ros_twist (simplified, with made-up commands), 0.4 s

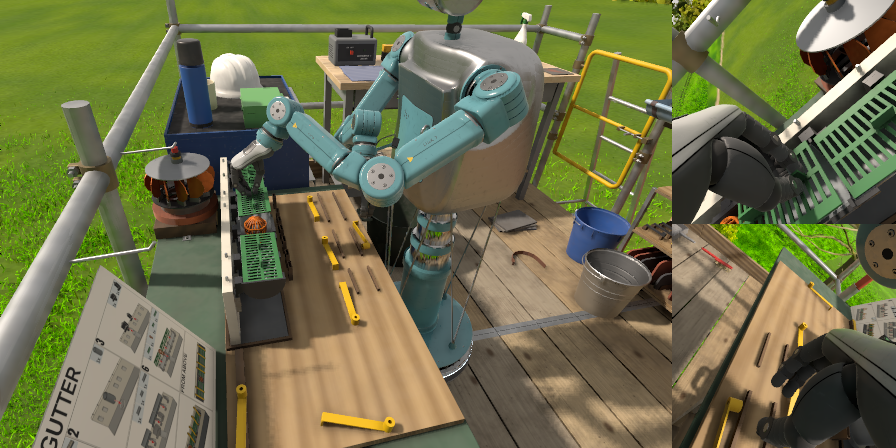R 296 111 891, 0 -8 -100, 27 96 -8, 33, tips 15 23 124, 24 71 125, 6 70 125. L 591 55 947, -5 0 -100, -100 -2 5, 0, tips 15 -39 124, 24 -52 125, 7 -53 125. Base. Camera 619 960 1456, -23 -79 -57, -97 25 4

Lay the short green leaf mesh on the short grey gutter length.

right_twist: {linear: {x: 0.000, y: 0.000, z: 0.000}, angular: {x: 0.00, y: 0.00, z: 0.00}}
right_gripper: {position: 0.033}
right_thumb: {thumb_x: 0.000, thumb_y: 0.000, thumb_z: 0.000}
right_index: {index_x: 0.000, index_y: 0.000, index_z: 0.000}
right_middle: {middle_x: 0.000, middle_y: 0.000, middle_z: 0.000}
left_twist: {linear: {x: 0.003, y: 0.002, z: -0.021}, angular: {x: 0.01, y: 0.02, z: 0.01}}
left_gripper: {position: 0.000}
left_thumb: {thumb_x: 0.000, thumb_y: 0.000, thumb_z: 0.000}
left_index: {index_x: 0.000, index_y: 0.000, index_z: 0.000}
left_middle: {middle_x: 0.000, middle_y: 0.000, middle_z: 0.000}
cmd_vel: {linear: {x: 0.000, y: 0.000}, angular: {z: 0.000}}
